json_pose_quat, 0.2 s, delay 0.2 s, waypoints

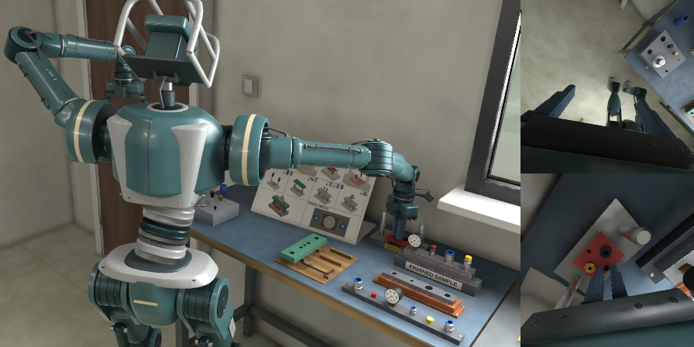R 378 -647 856, -1 0 -100, -89 -46 0, 13. L 365 269 1160, 0 0 -100, 0 -100 0, 110. Base. Camera -1137 -439 1597, 92 16 -36, 18 -98 5
{"right": {"position": [0.378, -0.647, 0.856], "rotation": [0.001, 0.855, -0.519, -0.002], "gripper": 0.013}, "left": {"position": [0.365, 0.269, 1.160], "rotation": [0.000, 1.000, 0.000, 0.000], "gripper": 0.110}, "base": [0.000, 0.000, 0.000]}

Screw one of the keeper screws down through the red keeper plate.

{"right": {"position": [0.378, -0.647, 0.851], "rotation": [0.000, 0.938, -0.346, -0.006]}}
